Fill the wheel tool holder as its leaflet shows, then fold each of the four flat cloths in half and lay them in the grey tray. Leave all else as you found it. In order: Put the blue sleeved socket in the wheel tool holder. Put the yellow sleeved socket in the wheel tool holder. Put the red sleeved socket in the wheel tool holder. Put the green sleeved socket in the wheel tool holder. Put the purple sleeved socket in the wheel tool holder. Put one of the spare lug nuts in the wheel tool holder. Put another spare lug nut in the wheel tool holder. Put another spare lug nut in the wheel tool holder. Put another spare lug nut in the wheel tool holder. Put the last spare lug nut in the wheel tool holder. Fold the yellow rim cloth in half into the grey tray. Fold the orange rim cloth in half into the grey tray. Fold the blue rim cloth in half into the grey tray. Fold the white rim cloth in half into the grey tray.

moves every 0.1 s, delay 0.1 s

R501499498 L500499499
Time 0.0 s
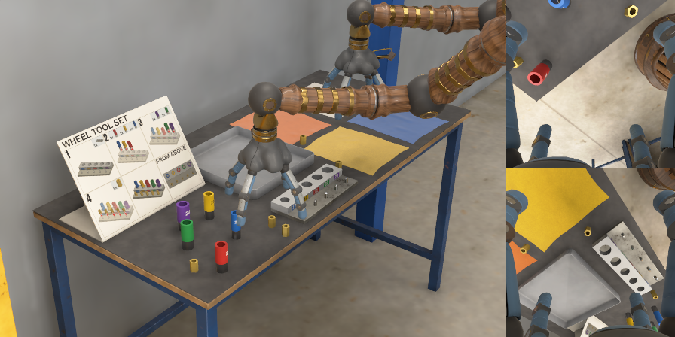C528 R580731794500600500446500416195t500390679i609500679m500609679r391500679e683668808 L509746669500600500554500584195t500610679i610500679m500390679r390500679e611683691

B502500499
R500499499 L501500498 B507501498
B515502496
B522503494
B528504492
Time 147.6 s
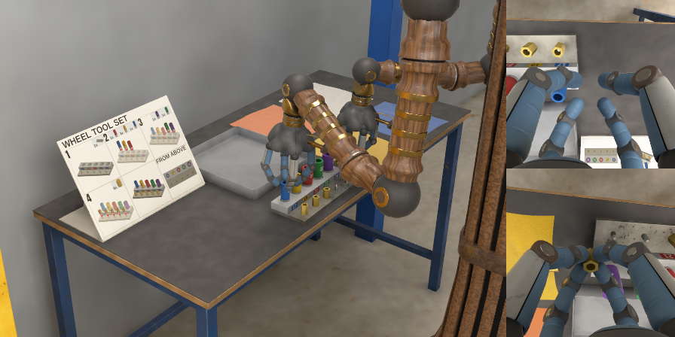C528 R578768775492600505402493479015t500483678i517500678m500517678r483500678e686704793 L525755712492600504514505401036t500528679i528500679m500472679r472500679e584716626

R482499471500503499500e477513479
R482500471500504500500e478512478
R483501473e480511477
R484502474500502500500i485497492m499489494
R488508481
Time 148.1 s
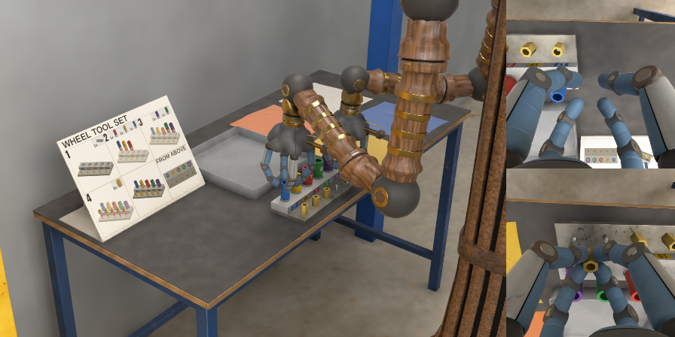C528 R568768759493600505401494485015t500483678i517500678m500517678r483500678e674710781 L525755712492600504514505401036t500528679i528500679m500472679r472500679e584716626

R494514489
R498514496
R500511499
R502506500500500501500
hold
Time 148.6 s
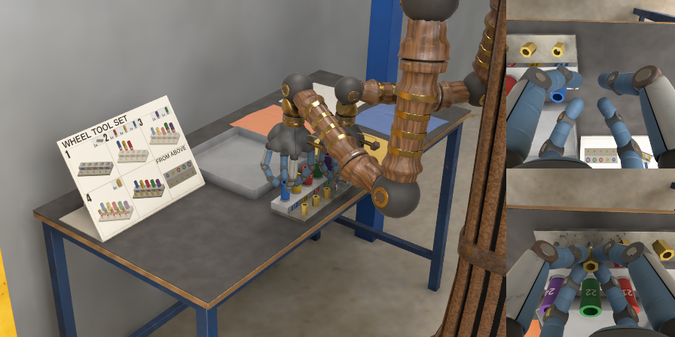C528 R565775755494600506401494486015t500483678i517500678m500517678r483500678e670712776 L525755712492600504514505401036t500528679i528500679m500472679r472500679e584716626

hold
hold
hold
R500500500500500501500
R501502499
R501503499500500501500
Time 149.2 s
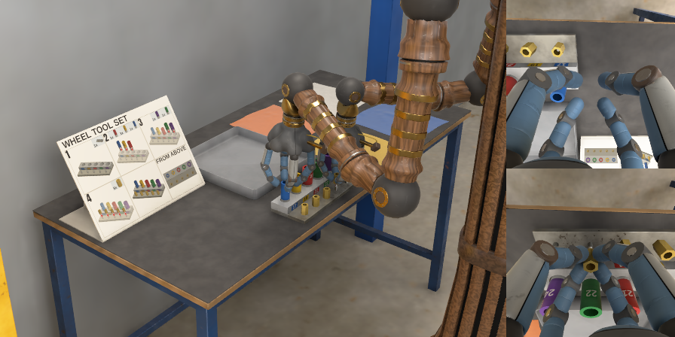C528 R565775755492600506401493486015t500483678i517500678m500517678r483500678e671712777 L525755712492600504514505401036t500528679i528500679m500472679r472500679e584716626

R501503499500500502500
R501503500
R501504500
R501504500
R501504499
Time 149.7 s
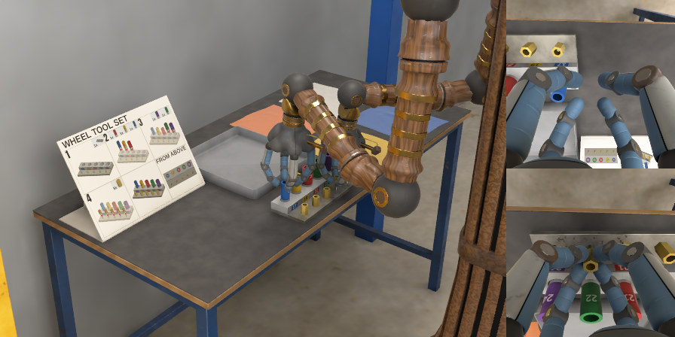C528 R565777755491599506401491486015t500483678i517500678m500517678r483500678e672712778 L525755712492600504514505401036t500528679i528500679m500472679r472500679e584716626

R501504500
R501504500
R501504500
R501503499
R501502499
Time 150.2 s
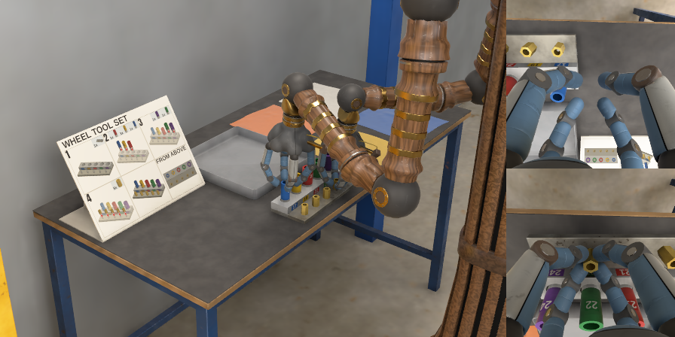C528 R565780755491599506401492486015t500483678i517500678m500517678r483500678e672712778 L525755712492600504514505401036t500528679i528500679m500472679r472500679e584716626

R501502500
Ri485496491
hold
hold
Rt500505498i492498496m499495497r507500497
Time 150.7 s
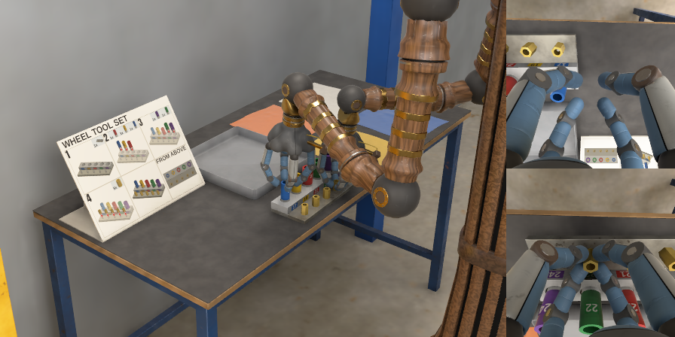C528 R565781755491599506401491486015t500483678i517500678m500517678r483500678e672712778 L525755712492600504514505401036t500528679i528500679m500472679r472500679e584716626

Rt500501500i500500501m500499500r501500500
Rt500499500i501500500m500501500r499500500
Rt500499499i501500499m500502499r499500499
R501500499t500498499i502500499m500502499r498500499
Rm500502500r498500500
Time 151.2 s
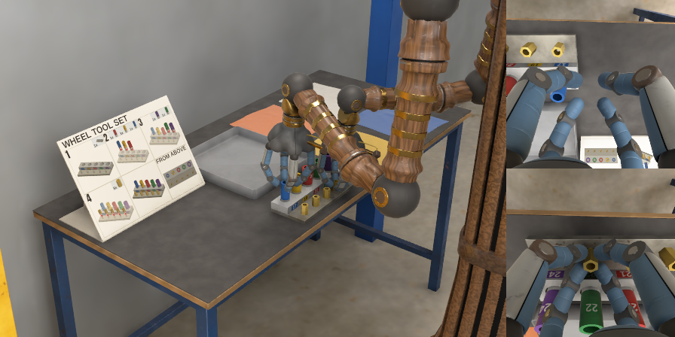C528 R565781755491599506401491486019t500481678i519500679m500519677r481500678e672712778 L525755712492600504514505401036t500528679i528500679m500472679r472500679e584716626

Rt500498500r498500500
Ri502500500r498500500
Rm500501501
Rt500499501r498500501
Rm500501501
hold
Rm500501500
R501497500
R501493500
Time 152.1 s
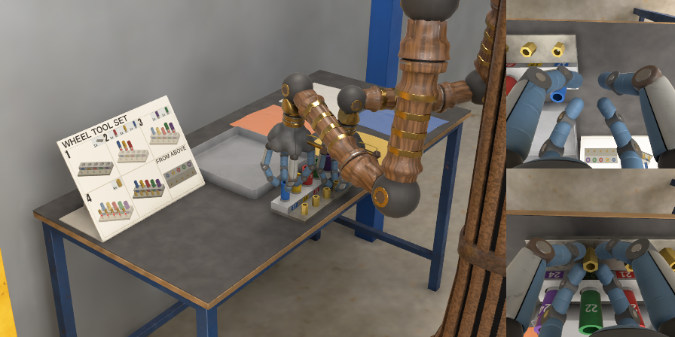C528 R565781755491599506401491486025t500478679i522500678m500522679r477500679e672712778 L525755712492600504514505401036t500528679i528500679m500472679r472500679e584716626

R501487500e499502497
R501482500e499502496
R501477500
R502473502
R505474508
